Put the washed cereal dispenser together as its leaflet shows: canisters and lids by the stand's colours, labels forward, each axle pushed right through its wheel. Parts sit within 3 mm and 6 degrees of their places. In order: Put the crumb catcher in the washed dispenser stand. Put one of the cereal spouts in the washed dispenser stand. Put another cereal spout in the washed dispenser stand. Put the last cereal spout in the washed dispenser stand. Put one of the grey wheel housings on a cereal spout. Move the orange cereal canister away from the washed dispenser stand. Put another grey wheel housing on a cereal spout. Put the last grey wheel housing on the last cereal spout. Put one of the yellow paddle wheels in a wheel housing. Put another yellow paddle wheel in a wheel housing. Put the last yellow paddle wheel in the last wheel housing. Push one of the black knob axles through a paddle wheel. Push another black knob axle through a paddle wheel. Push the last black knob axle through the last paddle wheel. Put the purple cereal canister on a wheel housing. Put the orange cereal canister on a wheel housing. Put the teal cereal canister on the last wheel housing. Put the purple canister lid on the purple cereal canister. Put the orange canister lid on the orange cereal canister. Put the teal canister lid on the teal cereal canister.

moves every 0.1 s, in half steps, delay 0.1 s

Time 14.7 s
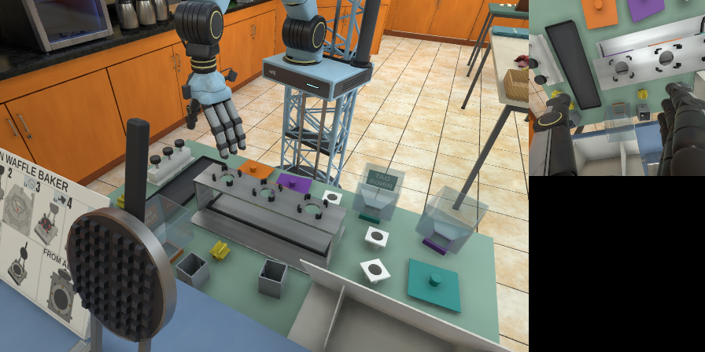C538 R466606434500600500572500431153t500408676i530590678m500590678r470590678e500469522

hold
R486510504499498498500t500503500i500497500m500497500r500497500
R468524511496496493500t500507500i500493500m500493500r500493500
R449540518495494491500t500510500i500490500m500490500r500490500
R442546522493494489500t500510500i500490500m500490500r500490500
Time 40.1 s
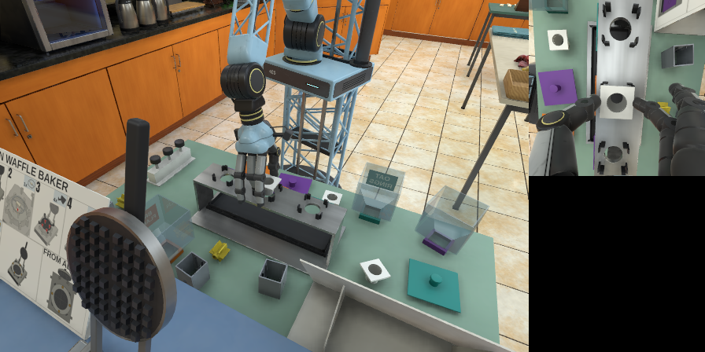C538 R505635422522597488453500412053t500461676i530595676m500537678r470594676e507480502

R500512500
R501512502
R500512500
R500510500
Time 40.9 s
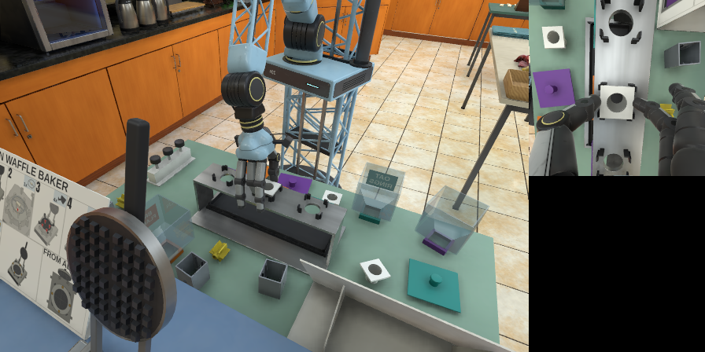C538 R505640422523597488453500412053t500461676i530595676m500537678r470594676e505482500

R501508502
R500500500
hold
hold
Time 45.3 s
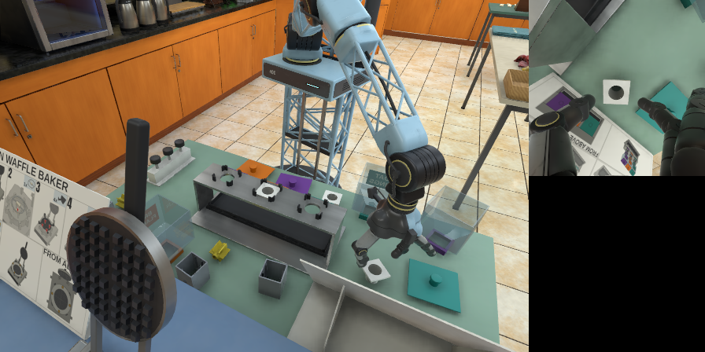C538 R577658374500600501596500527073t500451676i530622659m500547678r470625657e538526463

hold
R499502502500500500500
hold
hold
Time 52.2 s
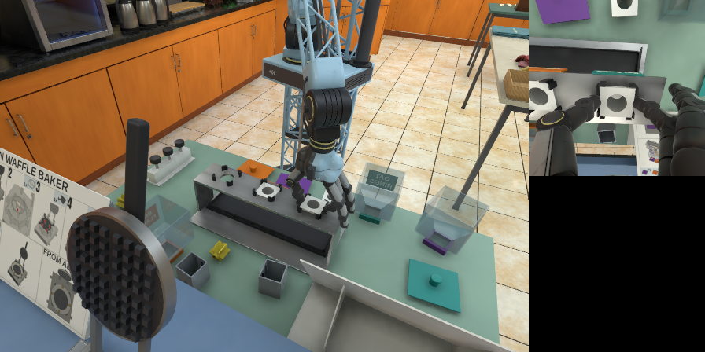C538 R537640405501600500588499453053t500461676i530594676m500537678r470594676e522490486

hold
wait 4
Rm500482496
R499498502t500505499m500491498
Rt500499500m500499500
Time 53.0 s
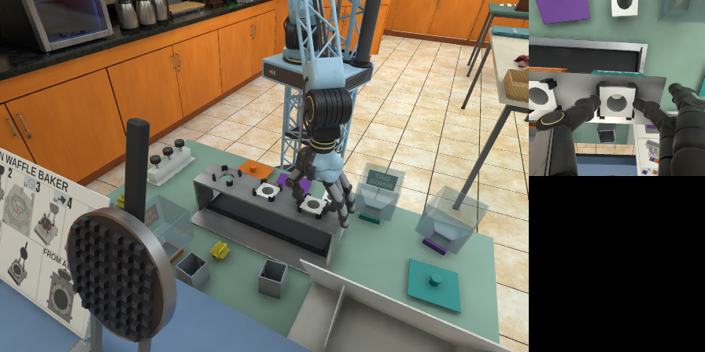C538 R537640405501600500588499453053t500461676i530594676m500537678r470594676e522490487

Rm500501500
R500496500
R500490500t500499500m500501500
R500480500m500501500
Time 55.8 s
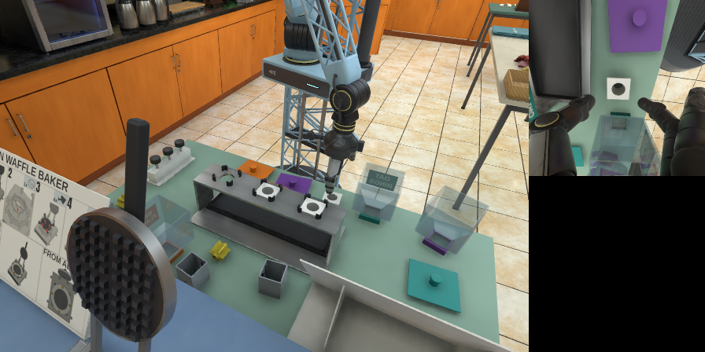C538 R560654446500600501539499592073t500451676i530619662m500547678r470623658e517487490

R503528505i500503497
R499512502
R499506502i500503497
R500504500i500507494
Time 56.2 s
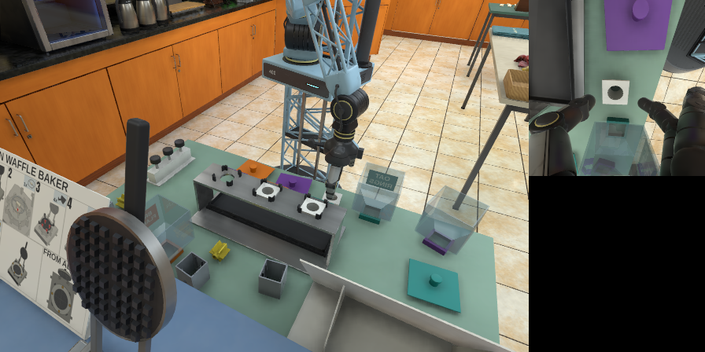C538 R560658447500600500540500592073t500451676i530617663m500547678r470623658e519489488

hold
Ri500508493
Ri500503497
hold
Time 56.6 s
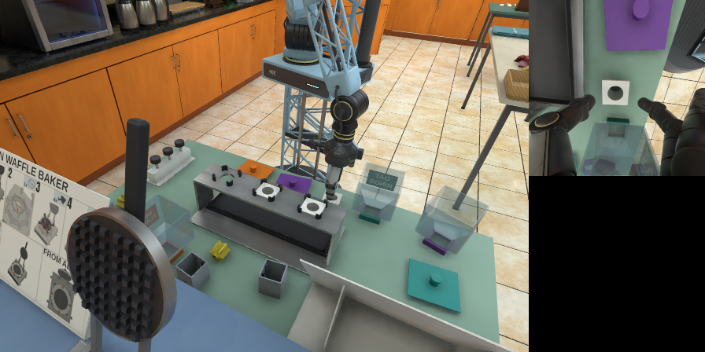C538 R560659446500600500540500592073t500451676i530625657m500547678r470623658e519490488

hold
R501514498
R500530494500498500500
R500540494
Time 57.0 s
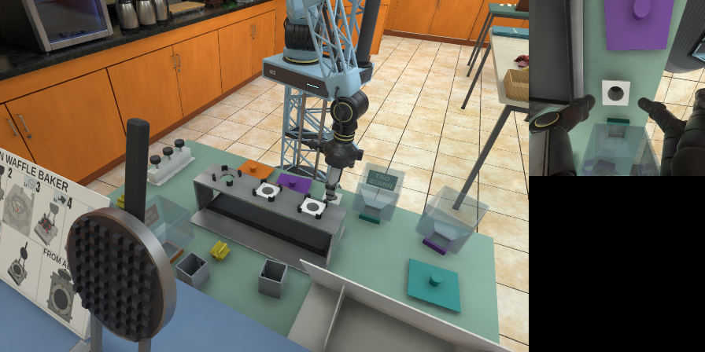C538 R561662446500600500539500592073t500451676i530624657m500547678r470623658e520492486

R501536496t500502500m500498500
R502532499m500497500r500501499
R500528500t500506500i500496503m500491499r500499500
R498518501t500501500i500501500m500499500r500502498
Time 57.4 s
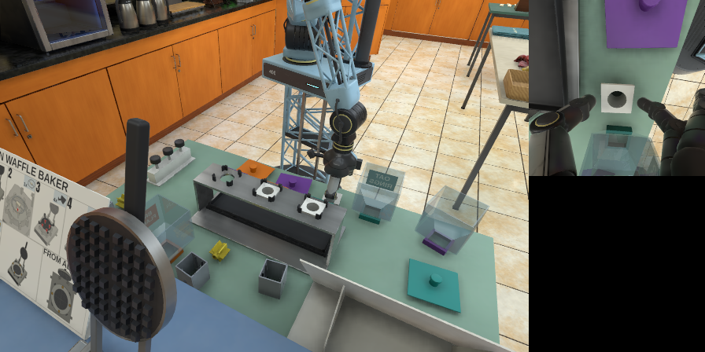C538 R561669445500600500539500592068t500453676i530624658m500544678r470622659e522496481

Ri500501499r500504496
Rt500499500r500503497
Rm500501500r500505496
Rt500502500m500498500r500504497
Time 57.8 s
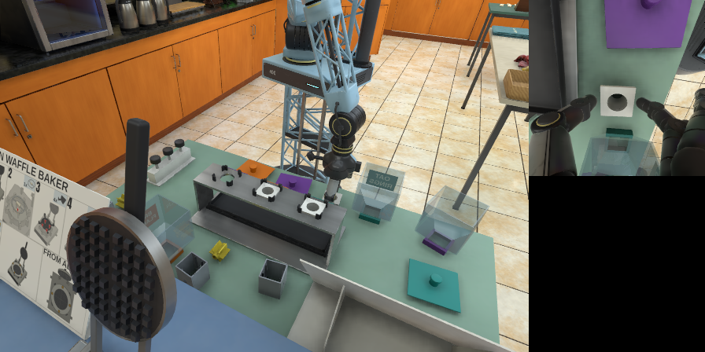C538 R561669445500600500539500592068t500453676i530624657m500544678r470620661e523497481

Rt500505500m500494500
Rt500509500m500491500
Rt500511500m500490500
Rt500503499i500499501m500495499r500499501
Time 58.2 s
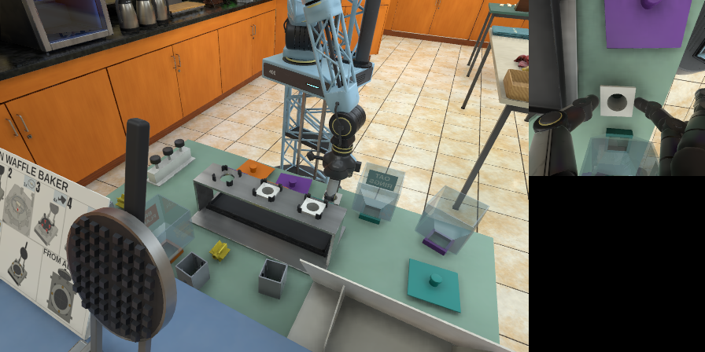C538 R561669445500600500539500592057t500459676i530624657m500538678r470624657e523497481

Rt500506499i500495505m500489498r500494505
Rt500510498i500493506m500482496r500493506
Rt500511498i500493506r500492506
R500498500t500513498i500492506m500482496r500492506
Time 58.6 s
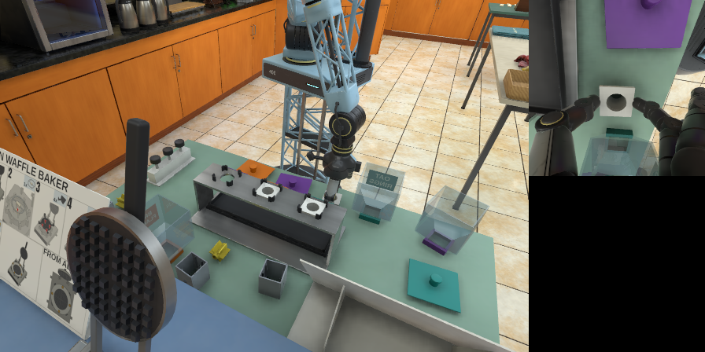C538 R561669445500600500539500592053t500460676i530619662m500536678r470619662e523497481

R498486501500504500500i500492506r500492506
R494470502500512500500i500492506r500492505
R478454504500532500500i500492505r500492505
R460444505500550500500i500492505r500492505
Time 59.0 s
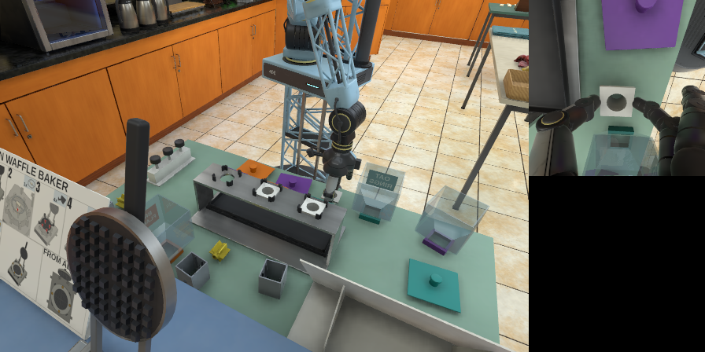C538 R560666446500600500544500590053t500461676i530611668m500536678r470609669e522495483

R441436505500562500500m500481495r500492505
R431432506500568500500i500494503r500492505
R428432503500572500500
R428436501500572500500i500496502e483452560
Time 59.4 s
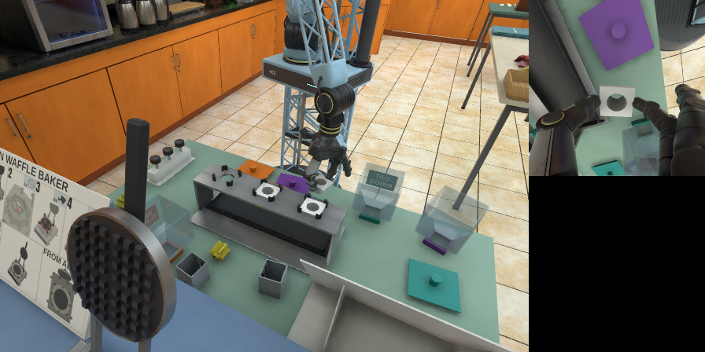C538 R546651447500600499583500556053t500461676i530601674m500536678r470599675e517481497

R427440499502572499500i500495502r500499500e488458555
R429444496502572499500e491462550
R428448495500572500500e492468546
R432452494500570500500i500497501r500498501
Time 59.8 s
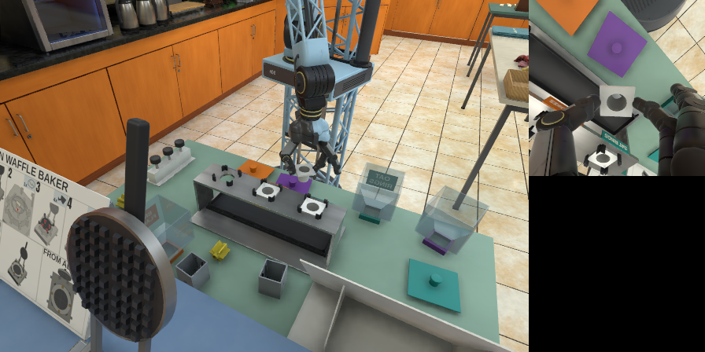C538 R531639446501600499600499507053t500461676i530596675m500536678r470598675e514473508

R431454492501570502500
R431458490502570501500
R431462490500572500500
R431468490500572500500
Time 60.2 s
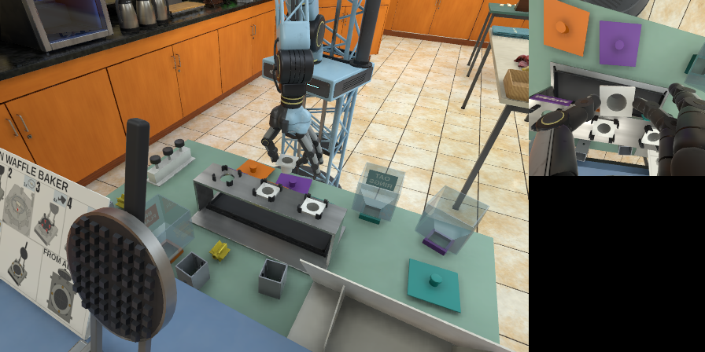C538 R519631444500600500593500463053t500461676i530594676m500536678r470596676e514470513

R433472489500570500500
R435478489501570502500
R432482487501570502500
R432486487500572500500
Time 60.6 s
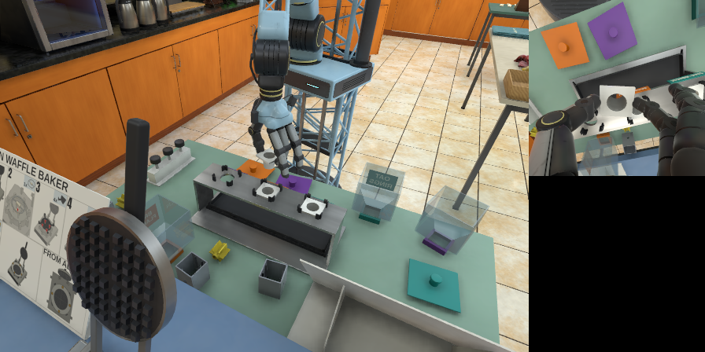C538 R505626442500600499563499422053t500461676i530594676m500536678r470596676e514468516

R430492488500572500500
R431498490501570502500
R431502490501570502500
R433508491500570500500
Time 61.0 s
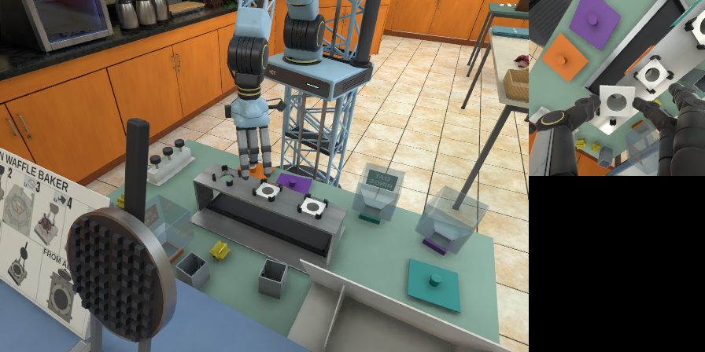C538 R491624440500600500516500401053t500461676i530594676m500536678r470596676e513469514

R432514494500570500500
R436518494501568502500
R453516496501558502500
R471512500498544501500
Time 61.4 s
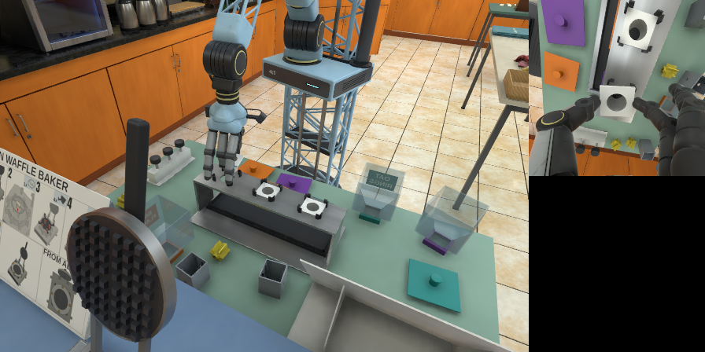C538 R476628438500600500462500407053t500461676i530594676m500536678r470596676e512474508

R488512501498524501500
R496514501
R500514500
R500512500
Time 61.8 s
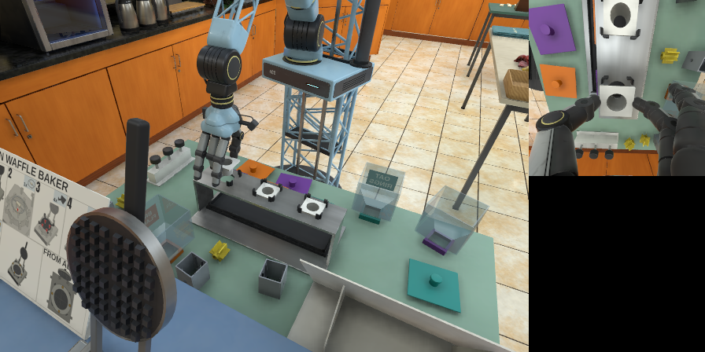C538 R475630438500600500452500412053t500461676i530594676m500536678r470596676e511475507

R501508502
R500508500
hold
R500502500
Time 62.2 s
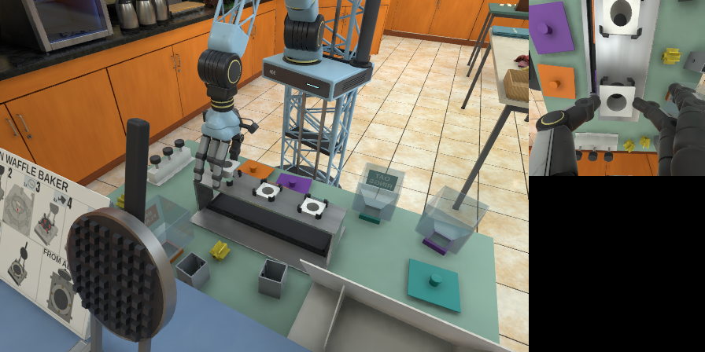C538 R475632438500600500453500412053t500461676i530594676m500536678r470596676e511476506

R500502500
hold
hold
hold
